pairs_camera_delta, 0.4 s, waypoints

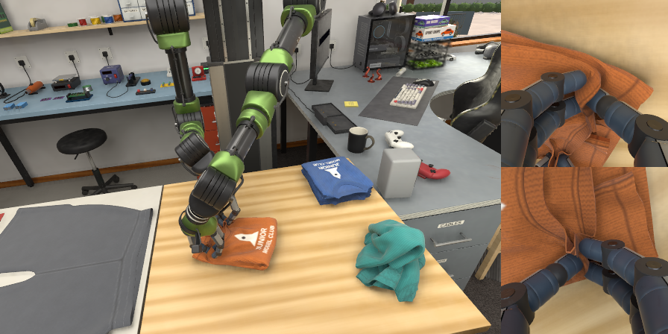R -76 160 873, 8 90 43, -93 -9 37, 0, tips 0 -9 146, 12 4 146, -12 5 148. L -105 224 779, 19 75 63, -98 14 13, 0, tips 0 5 146, 12 -7 147, -12 -6 148. Base. Camera 632, -7 -83 -55

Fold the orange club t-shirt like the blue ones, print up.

R: position x=+5 y=-11 z=-9 rotation rx=+0.3 ry=+0.0 rz=-0.1 thumb thumb_x=+0 thumb_y=+28 thumb_z=-17 index index_x=+0 index_y=-19 index_z=-11 middle middle_x=+0 middle_y=-24 middle_z=-14 | L: position x=+4 y=-9 z=-10 rotation rx=+0.1 ry=-0.4 rz=+0.3 thumb thumb_x=+0 thumb_y=-28 thumb_z=-18 index index_x=+0 index_y=+24 index_z=-12 middle middle_x=+0 middle_y=+24 middle_z=-13 | base forward=+0 left=+0 turn_left=+0.0
